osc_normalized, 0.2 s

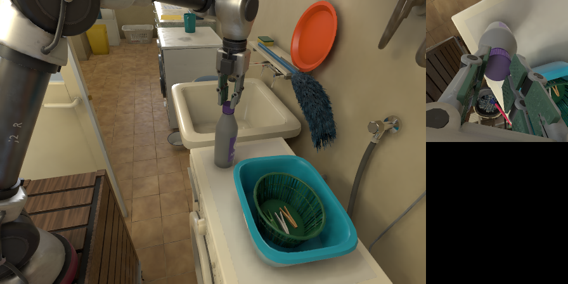R 798 217 269, -1 0 -100, 76 -65 0, 27. Camera 587 -382 615, 21 74 -63, 97 -24 4

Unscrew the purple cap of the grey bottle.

[0.000, 0.000, -0.032, 0.000, 0.000, 0.000, 0.51]
